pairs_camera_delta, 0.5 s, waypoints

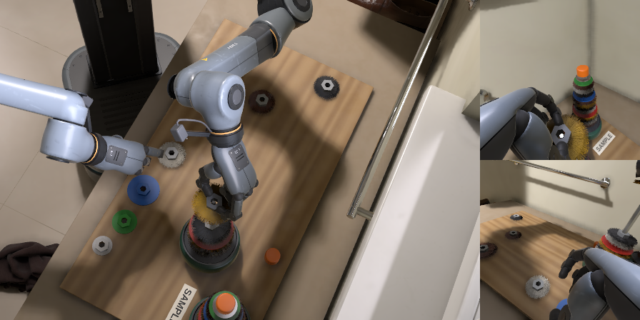R -224 -19 1436, 1 -1 100, 95 32 0, 29, tips 17 15 108, 27 78 109, 6 44 75, -13 40 66. L -45 80 1226, -38 57 73, -70 -69 17, 13, tips 18 -25 108, 25 -63 110, 6 -44 66, -13 -42 58. Base. Camera 1463, 7 -38 -92

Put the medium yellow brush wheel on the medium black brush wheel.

R: position x=+0 y=+0 z=+0 grip=+1 thumb thumb_x=+0 thumb_y=+0 thumb_z=+0 index index_x=+0 index_y=+0 index_z=+0 middle middle_x=+0 middle_y=+0 middle_z=-1 ring ring_x=+0 ring_y=+0 ring_z=-1 | L: position x=-4 y=+24 z=+58 rotation rx=+0.0 ry=+0.0 rz=+0.0 grip=-4 thumb thumb_x=+0 thumb_y=-2 thumb_z=-1 index index_x=-1 index_y=+5 index_z=-2 middle middle_x=+0 middle_y=+0 middle_z=+0 ring ring_x=+0 ring_y=+0 ring_z=+0 | base forward=+0 left=+0 turn_left=+0.0
